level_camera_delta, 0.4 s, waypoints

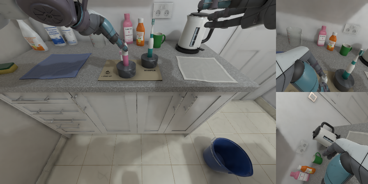R 227 43 383, -73 17 67, 68 33 66, 119, tips 21 -14 152, 30 130 154, 6 130 155. L -66 157 422, 63 75 18, 32 -4 -95, 8, tips 22 -37 153, 25 -74 154, 9 -56 79. Base. Camera 307, 0 73 68, 100 0 0

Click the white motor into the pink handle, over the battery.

R500500500t500500500 L500502500499500499492t506455480i508543476m500500500 B500500500
